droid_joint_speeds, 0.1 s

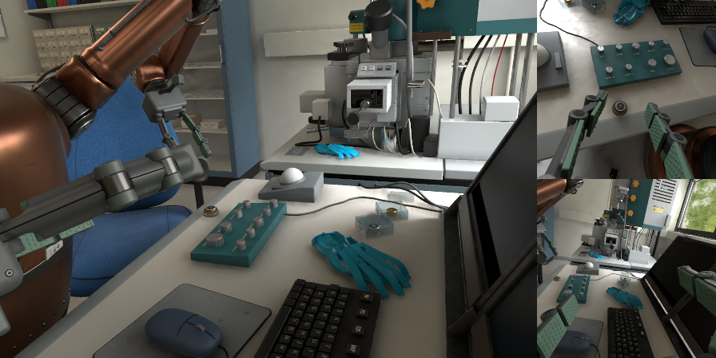R joints 43 65 -12 107 -40 52 -84, 585 -125 319, 16 98 -7, 89 -11 44, 138. L joints 141 58 97 126 -110 -99 6, 258 486 155, 61 -30 -73, -44 -90 0, 60. Torso joints 180. Camera 812 -387 440, -35 87 -34, 93 35 -7

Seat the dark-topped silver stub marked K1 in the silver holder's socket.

done
